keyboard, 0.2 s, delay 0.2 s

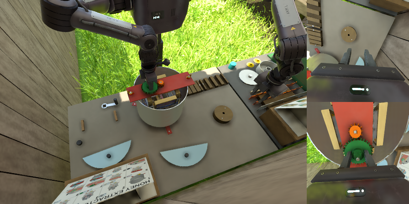R -29 650 513, 0 100 0, 30 0 -95, 39. L 491 621 413, 0 100 0, 46 0 -89, 39. Base. Camera 945, -1 85 53, 100 1 0

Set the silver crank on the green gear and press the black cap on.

R> r5 z15
